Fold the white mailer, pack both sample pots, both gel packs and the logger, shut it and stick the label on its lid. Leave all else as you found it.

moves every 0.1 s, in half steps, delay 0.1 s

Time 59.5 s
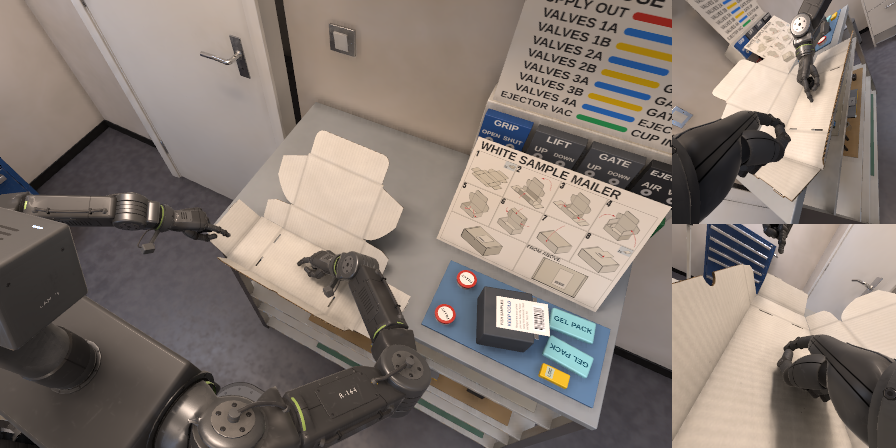C557 R475754376473596494436487576000t527565579i524595601m504533553r492532549l482531546e520692294 L408725392511599504405512471000t528434580i524407602m504466553r491468549l481468546e311665367

L496486552499514502500
Ri496469505 L499492519500506500500
hold
Ri496468505
hold
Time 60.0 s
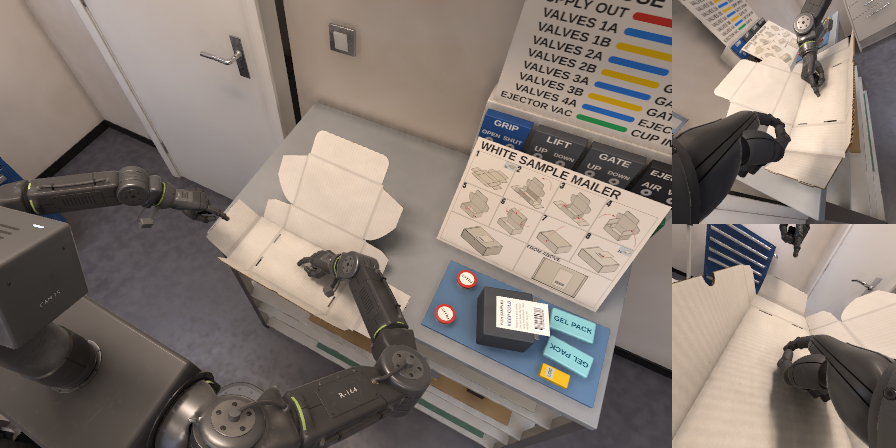C557 R475754376473596494436487576000t527565579i524594601m504533553r492532549l482531546e520692294 L407722402511599503403511479000t528434580i524407602m504466553r491468549l481468546e313664369

L505500504
Ri496468504 L521504535500506500500
L540508572499512502500
L555512601501518503500
L562514616501520503500
Ri495470504 L565512620502520501500e609536563
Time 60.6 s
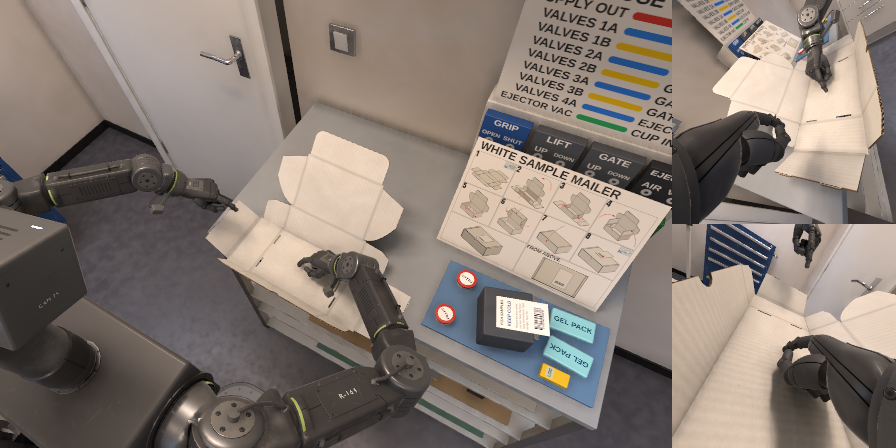C557 R475754376473596494436487576000t527565579i525592602m504533553r492532549l482531546e520692294 L412724413510599502402510485000t528434580i524407602m504466553r491468549l481468546e319668374

L565514620502520501500
L564518617502520501500
Ri494471504 L563528608502520501500
L554550579502518501500
L545570546502514501500
